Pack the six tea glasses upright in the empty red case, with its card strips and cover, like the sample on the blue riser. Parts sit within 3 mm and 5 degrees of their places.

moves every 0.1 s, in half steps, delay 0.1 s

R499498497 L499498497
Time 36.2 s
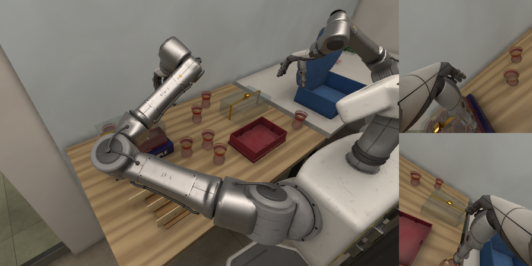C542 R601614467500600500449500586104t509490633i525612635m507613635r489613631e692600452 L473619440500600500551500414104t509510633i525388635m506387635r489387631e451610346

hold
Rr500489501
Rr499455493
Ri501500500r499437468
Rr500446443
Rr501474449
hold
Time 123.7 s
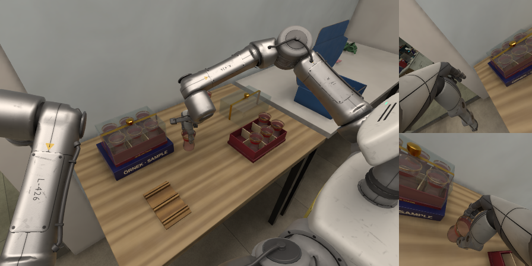C542 R494647414499600501475499597044t513519634i525579636m507580635r489545561e575563421 L412609344500600500566500425104t509510633i525388635m506387635r489387631e453602252

R584454534499512499500t501512499
R591470535500512500500t500512499i500494499
R592476537500514500500t500512499e574476524
R594478535499514499500t501513498e575480520
R595478537500512497500t501513498e580486522
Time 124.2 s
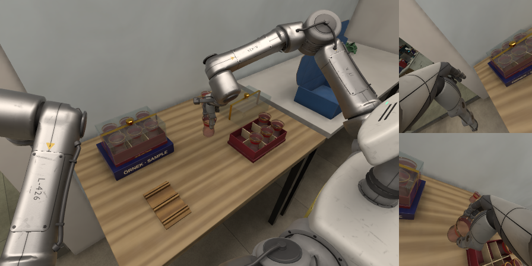C542 R515636423498600500486500599044t513519634i526579636m507579635r489547560e596555428 L413609344500600500566500425104t509510633i525388635m506387635r489387631e453602252

R597480538500512497500t501512498e582490521
R595480540499514499500t501512498e584494517
R594478538500514500500t501512498
R595478537501514499500t501512498
R595480537500512497500t501512498
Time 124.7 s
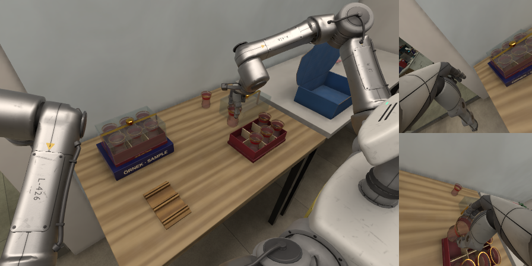C542 R541630433498600500498500600044t513519634i526579636m507580635r489547560e621551433 L412609344500600500566500425104t509510633i525388635m506387635r489387631e453603252

R592486537500510497500t501512498
R587496534500510497500t501512498e579512505
R561516523t501512498e548512505
R531530511t501512499e517514508
R511524505t501512499e500510506
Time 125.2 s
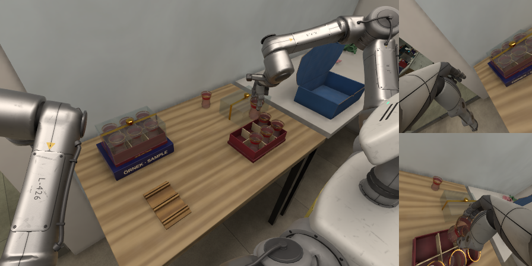C542 R563629442499600500506500600044t513519634i526579636m507580635r489547560e643554435 L413608344500600500566500425104t509510633i525388635m506387635r489387631e453602252

R504508501t501512499
Rt501512498
Rt501512498
R503502500t501512498i499494499
R503522500t501512498
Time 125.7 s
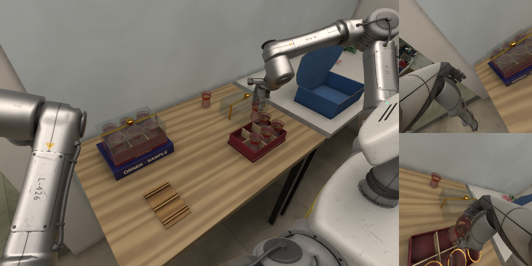C542 R564632443500600500507500600044t513519634i526579636m507580635r489547560e643555435 L413609344500600500566500425104t509510633i525388635m506387635r489387631e453603252

R503546500
R503560500500502500500
R503564500
R503560497
R503554497e475516515
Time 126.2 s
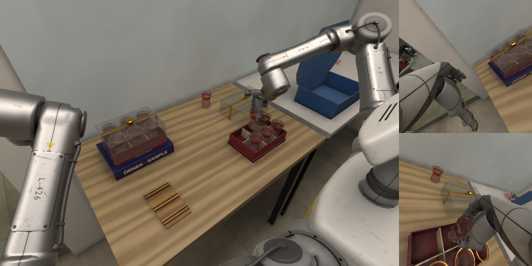C542 R564645443500600500507500600044t513519634i526579636m507580635r489547560e639559439 L412609344500600500566500425104t509510633i525388635m506387635r489387631e453603252

R503540500e479512510
R503526500e486510509
Re493506504
R503502497
hold
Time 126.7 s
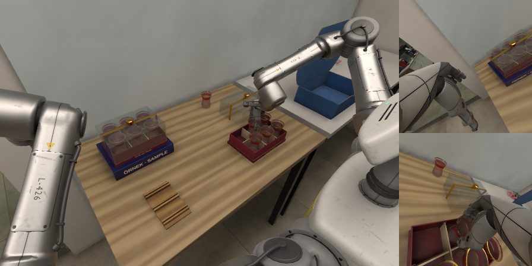C542 R564655443500600500507500600044t513519634i526579636m507580635r489547560e634563441 L412609344500600500566500425104t509510633i525388635m506387635r489387631e453602252

R503498500
hold
hold
R503500500t501506499i499497499m500497499
R501502501t500499500i500499500m500499500
R501502501i500501500m500501500
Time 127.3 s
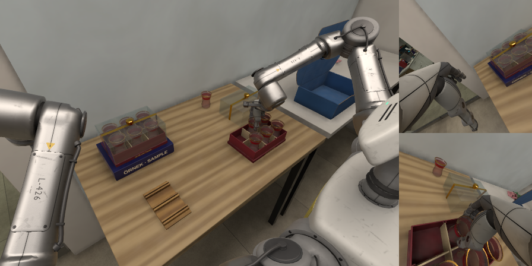C542 R564655443500600500507500600045t513518634i526579635m507580635r489547560e634563441 L412609344500600500566500425104t509510633i525388635m506387635r489387631e453603252

hold
Rt500501500i500502500m500502500
Rt500499500m500502500
Rt499496500i500505500m500505500
Rt499493500i500509500m500508500r500498505
Rt499493500i500511500m500509500
Rt499496500i500507500r500499506
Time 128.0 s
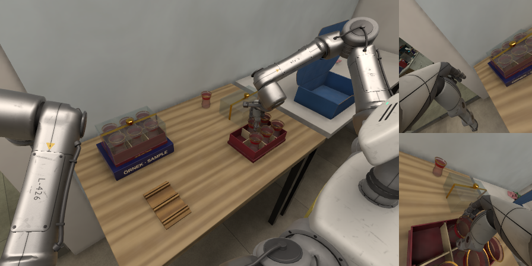C542 R564655443500600500507500600056t512513634i526585636m507586635r489547561e634563441 L412609344500600500566500425104t509510633i525388635m506387635r489387631e453603252

Rr500499506
Rr500499505
R503496500t500499500i500502500m500502500r500498504
R503476500t499496500i500505500m500505500r500499502
R500454500
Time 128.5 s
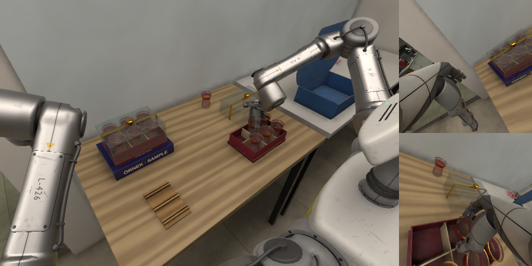C542 R564655443500600500507500600067t512509634i526592636m507592635r489544570e634563441 L412609344500600500566500425104t509510633i525388635m506387635r489387631e453603252

R494434509
R483426523
R465434544e496484490
R450450563e475490498
R439474574501502501500e456502505
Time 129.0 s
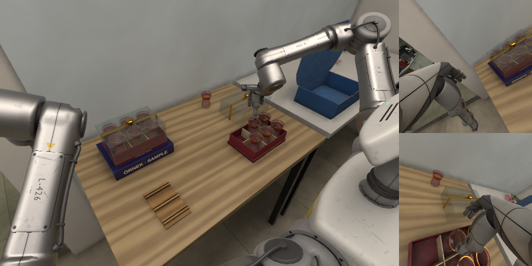C542 R560639448500600500507500600075t511505634i526596636m507596635r489543571e638558438 L413609344500600500566500425104t509510633i525388635m506387635r489387631e453603252

R436492577e445514511
R436500580e441520512
R436500580e437522511
R436502580500502503500e434528511
R435502582e429532509
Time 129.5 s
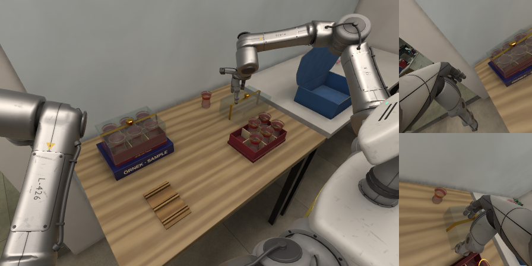C542 R541635469501600499508501600075t511505634i526597636m507597635r489543571e624561440 L412609344500600500566500425104t509510633i525388635m506387635r489387631e453602252

R435502582
R436502580
R436506580
R436512577504502501500
R443534570
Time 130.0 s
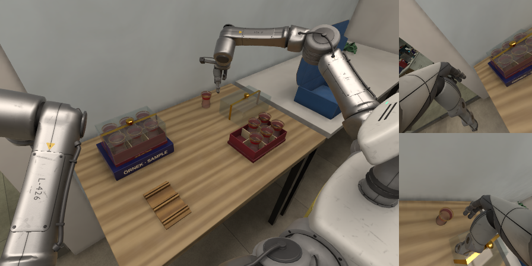C542 R523636492500600498509502600075t511505634i526597636m507597635r489543571e604571442 L412609344500600500566500425104t509510633i525388635m506387635r489387631e453602252

R454556556
R475562534
R492554514
R500532503
hold
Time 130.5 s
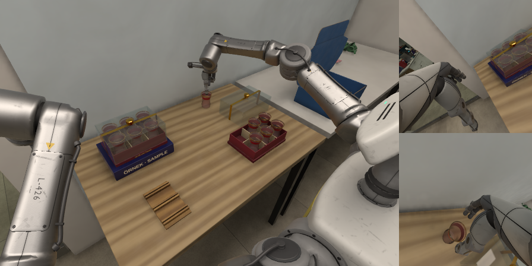C542 R512648504500600499510501599075t511505634i526597636m507597635r489543571e589585442 L412609344500600500566500425104t509510633i525388635m506387635r489387631e453602251

R504500499
hold
R503504500t500501500i499499500m500498500
R503524500t501504500i499496500m500495500
R506542500
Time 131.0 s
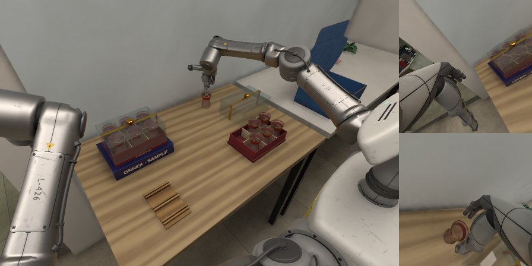C542 R512650504500600500510500599075t511505634i526596636m507596635r489543571e589586442 L412609344500600500566500425104t509510633i525388635m506387635r489387631e453602251

R506542500t501504500i500496500m500495500
R503528500t501504500i500496500m500495500
R503514497i500496500m500495500
Rt501504500i500496500m500495500
Rt501504500i500495500m500495500
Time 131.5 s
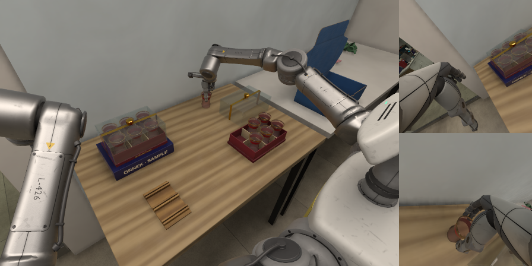C542 R512659505500600500510500599062t512511634i525590636m507588635r489543571e589590443 L412609344500600500566500425104t509510633i525388635m506387635r489387631e453602251

Rt501504500i500495500m500495500
Rt501504500i500495500m500495500
Rt501504500i500495500m500495500
Rt501504500i500495500m500495500
Rt501504500i500495500m500499500
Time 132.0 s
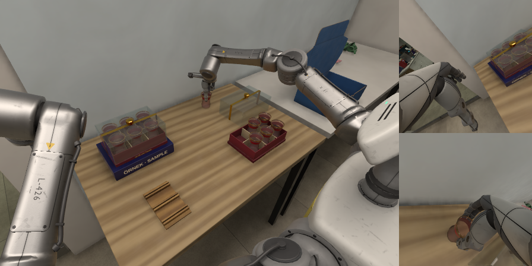C542 R512659504500600500510500599049t513517634i525583636m507581635r489543571e589590443 L412609344500600500566500425104t509510633i525388635m506387635r489387631e453602251

Rt500499500i500494500
Rt500501500i500499500m500498500
Rt500506499i500498499m500496499r500500499
Rt501513499i500497499m500494499r500500497
Rt501514498i500495499m500494498
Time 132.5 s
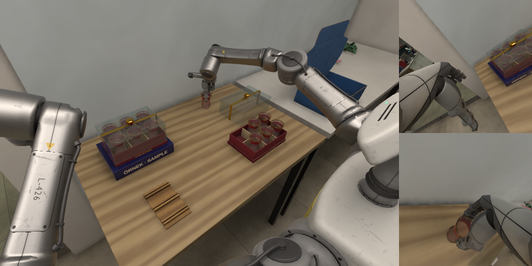C542 R512659504500600500510500599047t513516634i525579636m507579636r489543571e589590443 L412609344500600500566500425104t509510633i525388635m506387635r489387631e453602251

Rt501512498r500500497
Rt501512498i499493499m500493498r500500497
Rt501512498r500500497
R503494500t501512498i499494499r500500497
R503478500t501512498r500501497
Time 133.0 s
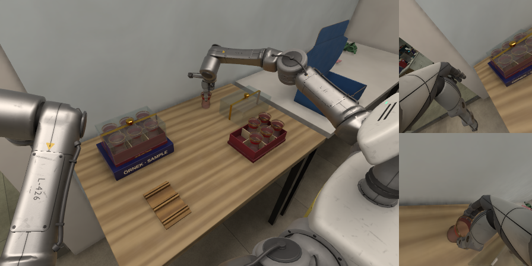C542 R512659504500600500510500599044t513518634i526579635m507579635r489543566e589590443 L412609344500600500566500425104t509510633i525388635m506387635r489387631e453602251

R504458499t501513498r500501497
R506436497t501513498r500501497
R506418494t501512498
R513408484t501512498r500501498
R521408467t501512498
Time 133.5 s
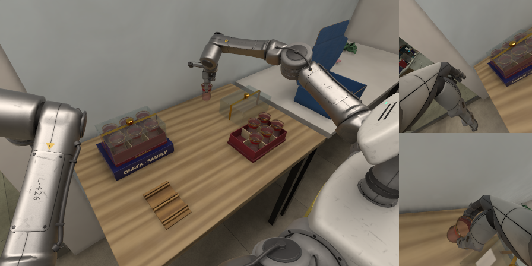C542 R513644504500600500510500599044t513518634i526579635m507579635r489545561e590584441 L412609344500600500566500425104t509510633i525388635m506387635r489387631e453602251

R532424444t501513499r500502499
R541444426e552440492
R548464416e555444492
R551478410499498499500
R552486406
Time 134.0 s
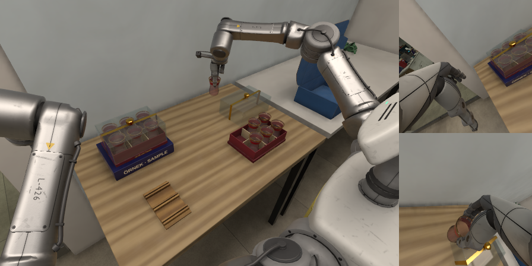C542 R522628486499600501510499600044t513518634i526579635m507579635r489547560e604566439 L413609344500600500566500425104t509510633i525388635m506387635r489387631e453602251

R554488407
R552486409
R551486407496498499500
R551486407e537472485
R552486409
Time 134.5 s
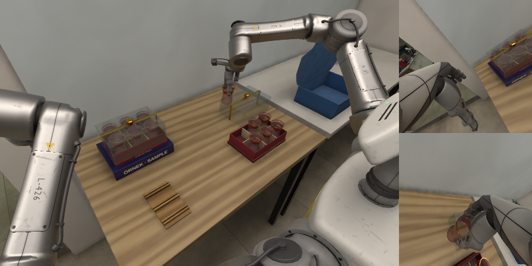C542 R536624460499600501508499600044t513518634i526579635m507579635r489547560e619557437 L412609344500600500566500425104t509510633i525388635m506387635r489387631e453602252

R552486406499500499500
R551492407
R547514414
R540536427497498497500e501494496
R528548454e490502502
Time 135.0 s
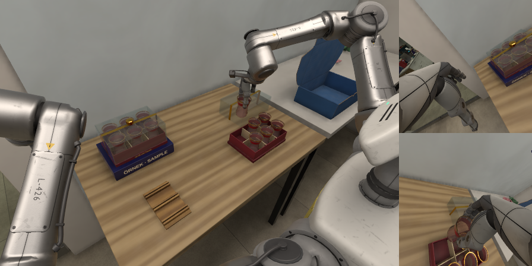C542 R548624436499600501508499600044t513518634i526579635m507579635r489547560e627550433 L413609344500600500566500425104t509510633i525388635m506387635r489387631e453602252

R515548479
R507530493
R504510499
hold
hold
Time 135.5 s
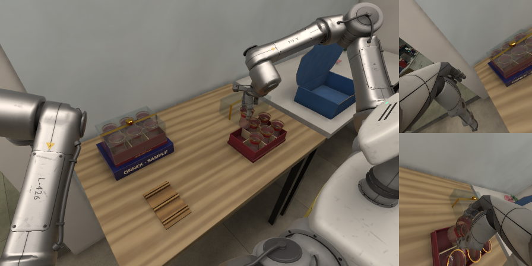C542 R551633432500600500507500600044t513518634i526579635m507579635r489547560e625551434 L412609344500600500566500425104t509510633i525388635m506387635r489387631e453602252

R503522500
R503546500
R500562500
R500564500
R503560500e472522512
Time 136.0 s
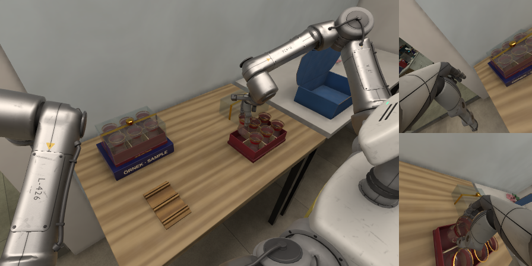C542 R550643432500600500507500600044t513518634i526579635m507579635r489547560e622555436 L412609344500600500566500425104t509510633i525388635m506387635r489387631e453602252

R504552499
R504538499
R504526499
R503512500
R503502500
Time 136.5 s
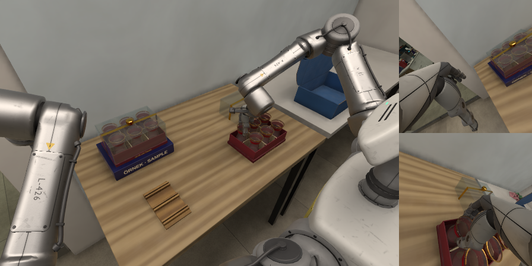C542 R551655432500600500507500600044t513518634i526579635m507579635r489547560e616560438 L412609344500600500566500425104t509510633i525388635m506387635r489387631e453603252

hold
hold
R503502500t501510499i499496500m500495499
Rt500503500i500498500m500498500
R503502500t500499500i500501500m500501500
hold
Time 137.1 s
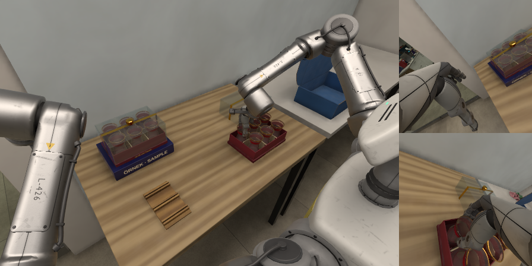C542 R551655432500600500507500600046t513518634i526579636m507580636r489547560e615560439 L412609344500600500566500425104t509510633i525388635m506387635r489387631e453603252

Rt500499500i500501500m500501500
Ri500501500m500501500
Rt500497500i500503500m500503500
Rt499495500i500508500m500508500r500499503
Rt499492500i500510500m500510500r500499505
Rt499494500i500509500m500508500r500499506
Rt500498500r500499506
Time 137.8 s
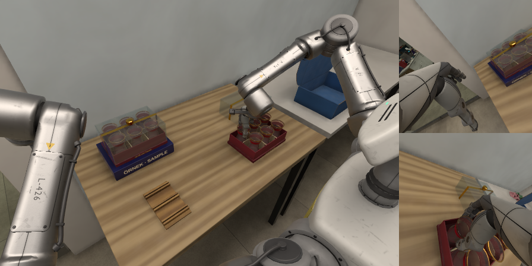C542 R551656432500600500507500600059t512512634i526587636m507588636r489546563e615561439 L412609344500600500566500425104t509510633i525388635m506387635r489387631e453603252

Rr500499505
R503494500i500500499r500498505
R503476500i500499500
R503456503
R504438510500498503500
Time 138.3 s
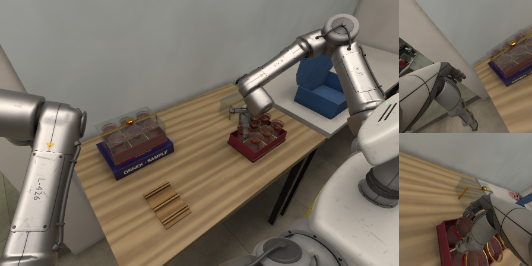C542 R551654432500600500507500600066t512510634i526592635m507592636r489544571e616560438 L412609344500600500566500425104t509510633i525388635m506387635r489387631e453603252

R507428521501496501500
R513430546500490500500e562482493
R517440569500486500500
R521458585500484500500
R521476593500484500500
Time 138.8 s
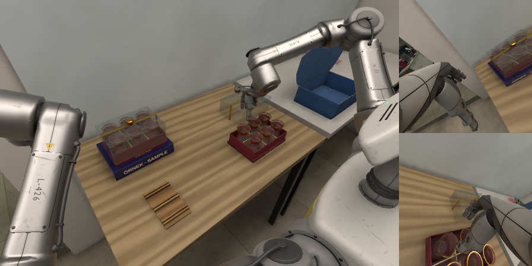C542 R553636442500600500500500600065t512510634i526591636m507592636r489543572e632555437 L412609344500600500566500425104t509510633i525388635m506387635r489387631e453602252

R523486597501484501500
R523488597501482501500
R523488597501482501500
R523490597501484501500e534522505
R523494597501484501500
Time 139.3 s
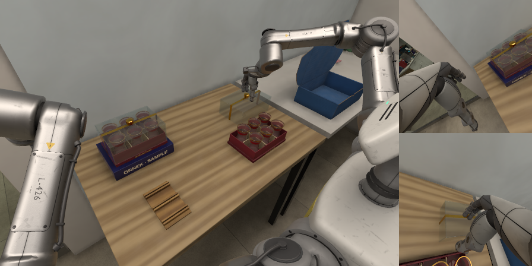C542 R558631468500600499484501599065t512510634i526591636m507592636r489543572e648563440 L413609344500600500566500425104t509510633i525388635m506387635r489387631e453602252

R520500594501484501500
R518522585501486501500
R515546568501488501500
R509554539
R504550515501498501500
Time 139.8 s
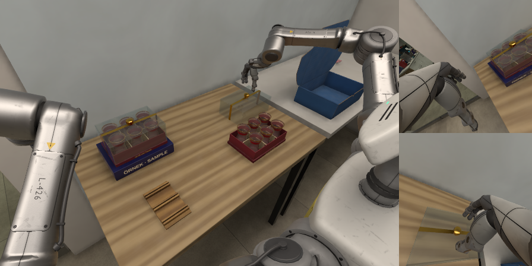C542 R563636492500600499470501595065t512510634i526591636m507592636r489543572e653570442 L413609344500600500566500425104t509510633i525388635m506387635r489387631e453602252

R501530501
hold
hold
hold
hold
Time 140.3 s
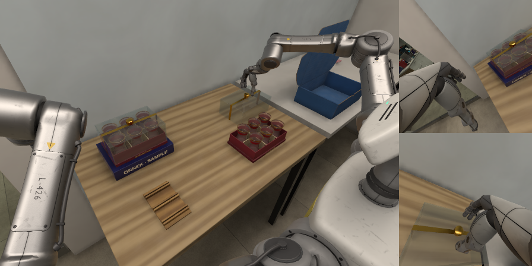C542 R563643495500600500469500595065t512510634i526591636m507592636r489543572e653573444 L413609344500600500566500425104t509510633i525388635m506387635r489387631e453602252

hold
R500498497
hold
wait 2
R501518499t500502500i500497500m500496500
R501536499t501503500i500495500m500495500
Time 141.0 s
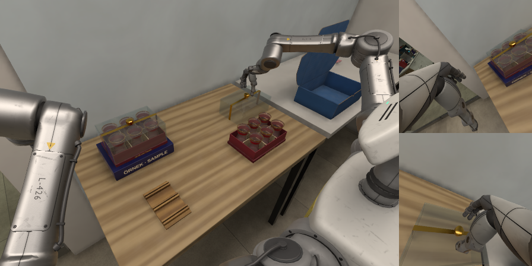C542 R563643495500600500469500595065t512510634i526591636m507592636r489543572e653573444 L413609344500600500566500425104t509510633i525388635m506387635r489387631e453602252

R501536499m500495500
R501524499t501503500i500495500m500494500e487502504
R501510499t501503500i500495500m500494500
Rt501504500i500495500m500494500
Rt501504500i500494500m500494500
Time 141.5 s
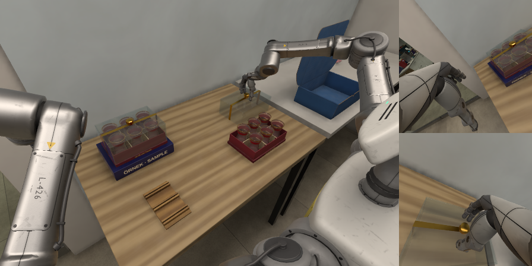C542 R563650495500600500469500595054t513514634i526584636m507584636r489543572e652574445 L413609344500600500566500425104t509510633i525388635m506387635r489387631e453602252

Rt501504500i500494500m500494500
Rt501505500i500494500m500494500
Rt501505500i500494500m500494500
Rt501505500i500494500m500494500
Rt501505500i500494500m500494500
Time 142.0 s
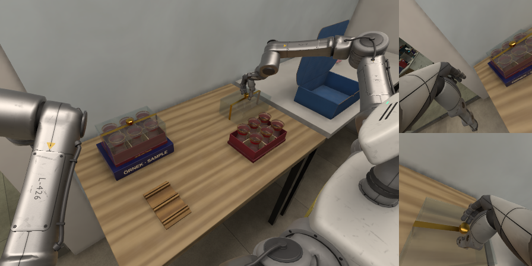C542 R563650495500600500469500595038t514520634i526575636m507574636r489543572e652574445 L413609344500600500566500425104t509510633i525388635m506387635r489387631e453602252

Rt501505500i500494500m500494500
Rt501505500i500494500m500494500
Rt501505500i500494500m500499499
Rt500502500i500494500
R503500497t500500499i500494500
